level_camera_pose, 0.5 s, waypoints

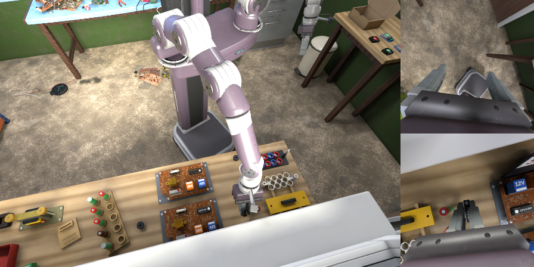R 159 781 136, 2 90 -43, -99 -5 -15, 14. L 548 680 933, 13 95 -27, -45 -18 -87, 94. Base. Camera 852, -1 86 51, 100 1 0
R540695284502590457401495485014 L637670483513595473455482413094 B500500500

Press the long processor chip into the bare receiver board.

R532687290508589455414483451000
